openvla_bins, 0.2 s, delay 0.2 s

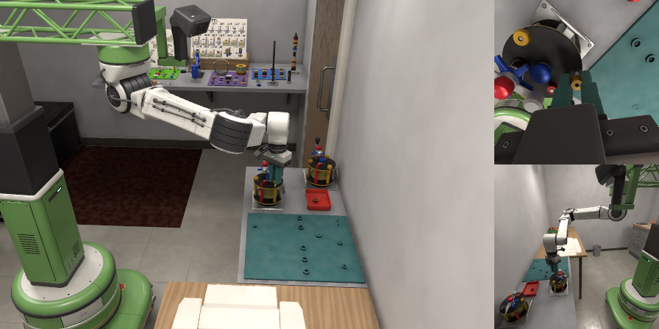R 105 53 1415, -1 86 51, 74 35 -57, 15. Base. Camera 897, 1 -86 -51

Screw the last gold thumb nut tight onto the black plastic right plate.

128 132 131 128 128 128 1 128 128 128
